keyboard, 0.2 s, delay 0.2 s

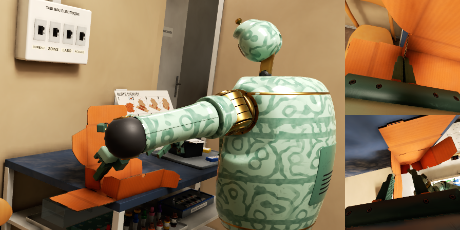R -27 354 1469, -48 48 -73, 83 -2 -56, 40. L -184 381 1205, -48 82 32, 57 1 82, 2. Base. Camera 1317, 2 14 99, 99 -12 0

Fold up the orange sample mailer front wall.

R> a7 f2 k1 L> x2
